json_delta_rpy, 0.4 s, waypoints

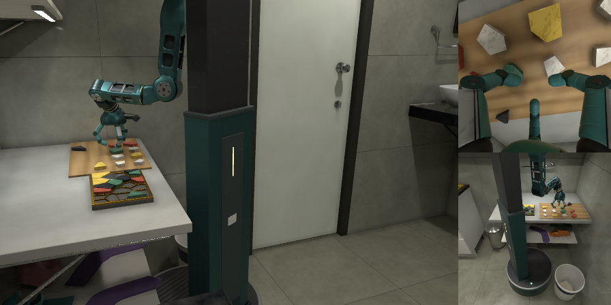R 372 80 53, 6 3 -100, -26 97 2, 50, tips 0 -33 138, 29 17 137, -29 16 137. Base. Camera -887 925 470, 59 -75 -29, -78 -62 1

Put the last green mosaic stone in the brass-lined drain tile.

{"arm": {"position": {"x": 34.8, "y": -31.1, "z": -15.4}, "rotation": {"roll": -2.0, "pitch": 3.1, "yaw": 16.4}, "thumb": {"thumb_x": 0.0, "thumb_y": 0.5, "thumb_z": -0.8}, "index": {"index_x": 0.3, "index_y": -0.4, "index_z": 0.1}, "middle": {"middle_x": 0.0, "middle_y": 0.4, "middle_z": 0.1}}, "base": {"forward": 0.0, "left": -0.1, "turn_left": 0.0}}
